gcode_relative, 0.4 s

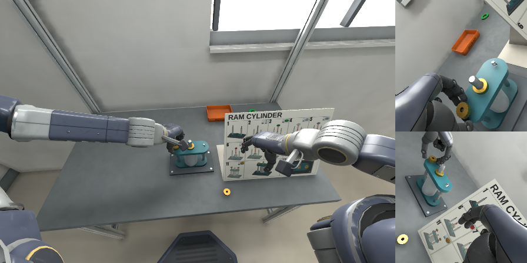R 347 -222 202, 0 0 -100, 86 50 0, 76, tips 14 1 124, 23 93 126, 6 93 126, -10 40 66, -22 39 59. L 453 50 153, 0 1 -100, -89 45 0, 33, tips 15 -23 125, 24 -71 125, 6 -71 125, -10 -40 66, -22 -39 60. Base. Head -5 50. Camera 109 -7 647, 64 -5 -77, -9 -100 0

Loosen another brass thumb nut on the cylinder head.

T2 G91 G1 X-0.5 Y1.1 Z-0.5 A0.1 B0.4 C-24.3 S32.6
